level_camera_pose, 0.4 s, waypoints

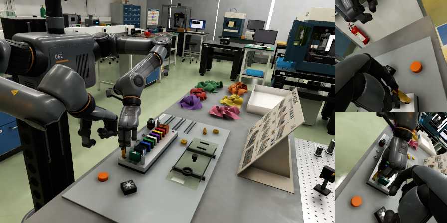R -166 355 564, 0 100 0, 54 0 84, 15, tips 18 25 108, 26 68 109, 6 44 75, -13 40 67. L -118 447 711, 0 100 -2, -7 2 100, 0, tips 17 -35 123, 25 -60 125, 6 -44 122, -14 -43 56. Base. Camera 545, 3 40 92, 100 -7 0
R458589391500600500554500584015t500500500i500500500m500500500r500500500 L471612428500600498493502600000t500500500i500500500m500500500r500500500 B500500500

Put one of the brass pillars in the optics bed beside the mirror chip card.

Rt500499500 L471612428501600495484505599000t503484495i499514495m500502499
